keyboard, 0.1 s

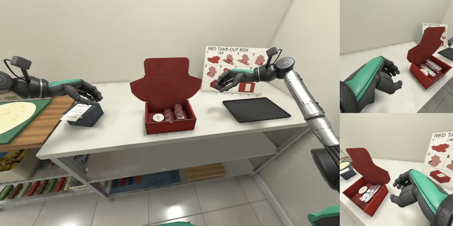R 238 267 485, -72 67 -19, -32 -7 95, 24, tips 15 28 124, 21 67 126, 4 67 125, -12 68 122, -27 70 110. L -284 272 375, 67 74 2, -7 9 -99, 21, tips 15 -30 124, 21 -65 125, 4 -67 125, -12 -67 122, -28 -70 109. Base. Head -8 35. Camera 446, 1 66 75, 100 -2 0

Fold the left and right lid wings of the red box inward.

R> a9 w10 k1 e2 j2 z2 L> d12 r1 w17 q2 l3 z5
